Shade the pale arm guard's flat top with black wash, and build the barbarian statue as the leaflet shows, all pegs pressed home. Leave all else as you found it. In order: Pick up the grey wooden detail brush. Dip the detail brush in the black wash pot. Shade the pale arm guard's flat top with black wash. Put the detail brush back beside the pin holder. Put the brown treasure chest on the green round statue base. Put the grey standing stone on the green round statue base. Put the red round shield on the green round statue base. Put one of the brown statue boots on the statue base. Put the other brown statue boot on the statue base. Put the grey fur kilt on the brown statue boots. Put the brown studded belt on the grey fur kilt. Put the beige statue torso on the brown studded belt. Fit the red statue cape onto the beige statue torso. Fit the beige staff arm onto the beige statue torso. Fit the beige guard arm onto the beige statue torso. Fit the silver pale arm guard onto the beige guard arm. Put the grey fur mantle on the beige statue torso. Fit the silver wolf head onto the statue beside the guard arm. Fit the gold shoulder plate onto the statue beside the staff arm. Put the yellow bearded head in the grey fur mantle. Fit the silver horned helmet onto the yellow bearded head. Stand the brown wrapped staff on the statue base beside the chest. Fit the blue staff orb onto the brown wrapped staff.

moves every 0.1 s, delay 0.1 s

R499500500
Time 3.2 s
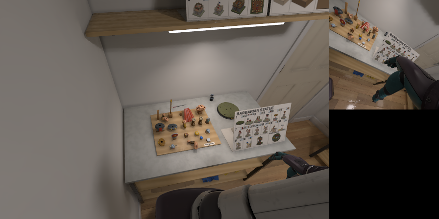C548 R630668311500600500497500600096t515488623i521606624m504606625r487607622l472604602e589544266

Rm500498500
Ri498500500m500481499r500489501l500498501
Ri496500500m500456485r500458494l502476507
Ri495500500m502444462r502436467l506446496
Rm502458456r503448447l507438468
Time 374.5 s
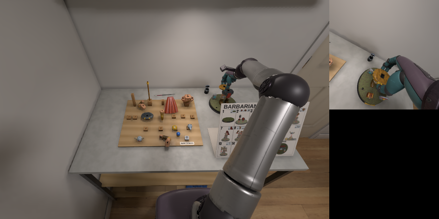C548 R596646430493600499503501600045t515516624i524575625m507576625r490543556l478542551e576569321

R517511505500492501500
R507516502500495500500
R501514500
R500510499
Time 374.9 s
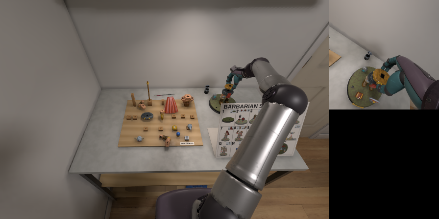C548 R600650431493600499496501600045t515516624i524575625m507576625r490543556l478542551e581577323

R499505499
hold
hold
hold
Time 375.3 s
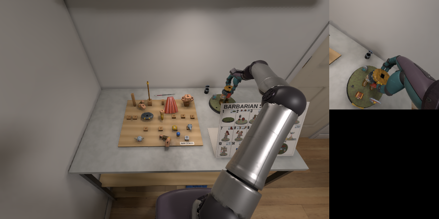C548 R600652431493600499496501600045t515516624i524575625m507576625r490543556l478542551e581577324

hold
hold
hold
R498499499
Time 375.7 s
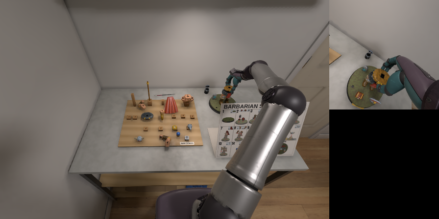C548 R600652431493600499496501600045t515516624i524575625m507576625r490543556l478542551e581577324

hold
hold
hold
hold
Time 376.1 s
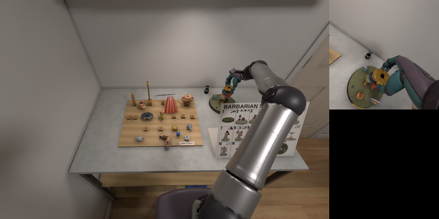C548 R600652431493600499496501600045t515516624i524575625m507576625r490543556l478542551e581577324

R499500498501499501500
R500502498
R500504498502499502500t502515498i499493499m499493499
R500505498502500502500
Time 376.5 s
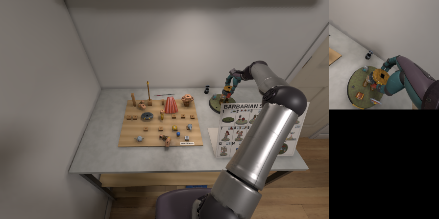C548 R600653431492600499495500600045t515516624i524575625m507576625r490543556l478542551e582577323

R500505498502500502500
R500504499
R500503499
hold
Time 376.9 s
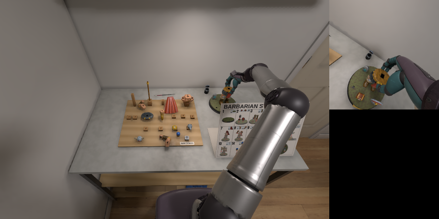C548 R600654431490600501495498600045t516515625i524576625m506576625r490543556l478542551e583578323

R499501499
R499501499
hold
hold
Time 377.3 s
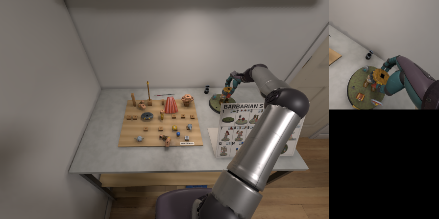C548 R600655431490600501495498600045t516515625i524576625m506576625r490543556l478542551e583578323

Rt500508499i499496499m500496499
Rt500501500i500499500m500499500
Rt500498500i500502500m500502500
Rt500496500i500504500m500505500
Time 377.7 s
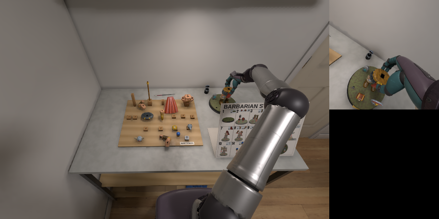C548 R600655432490600501495498600047t516514625i524576625m506576625r490543556l478542551e583579323

Rt500493500i500509500m500508500r500499502l500499501
Ri500508500r500497503l501498505
Rt499498500i500505500r500499505l500498503
Ri500501500r500499503l501498505
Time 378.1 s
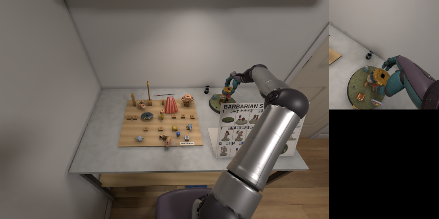C548 R600655431490600501495498600062t516508625i524585625m506584625r490541559l478540554e583579323

Ri500499500r500500502l501499504
Rr500501504l501499504
R499495499r500501504
R499490499l500500502
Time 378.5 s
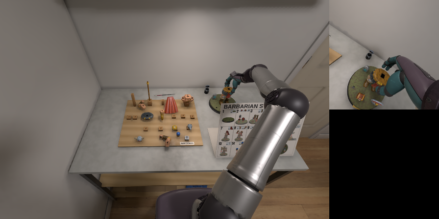C548 R600655431490600501495498600061t515509625i524584625m506585625r490541563l479539558e583579323

R499481499500500499500r500500502
R499472499500500498500r500499501
R493470498500500496500
R483477497500500494500r500499501
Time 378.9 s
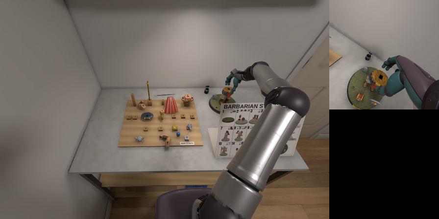C548 R600648431492600501495498600061t515509625i524584625m506585625r490541565l478539560e581575322

R468489497500500491500
R453500497500500488500
R440507497500501486500
R432510496500501484500
